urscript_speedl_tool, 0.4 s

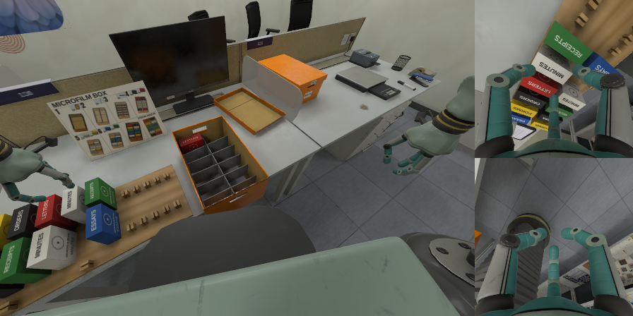R 489 396 282, -1 100 -2, 64 -1 -76, 28, tips 0 -22 147, 19 11 147, -19 11 147. L -564 440 232, 1 100 0, 100 0 7, 67, tips 0 41 147, 36 -21 147, -36 -21 147. Base. Head -10 52. Camera 626, 0 79 61, 100 0 0

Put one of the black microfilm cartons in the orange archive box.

speedl(in_tool([-0.001, 0.000, 0.000, 0.00, 0.00, 0.00]), a=5) # right
rq_move(204) # right
set_thumb([0.000, 0.000, 0.000]) # right
set_index([0.000, 0.000, 0.000]) # right
set_middle([0.000, 0.000, 0.000]) # right
speedl(in_tool([-0.105, -0.204, 0.014, 0.00, 0.00, -0.61]), a=5) # left
rq_move(136) # left
set_thumb([0.000, 0.000, 0.000]) # left
set_index([0.000, 0.000, 0.000]) # left
set_middle([0.000, 0.000, 0.000]) # left
set_base([0.000, 0.000, 0.000])
set_head([0.00, 0.00])
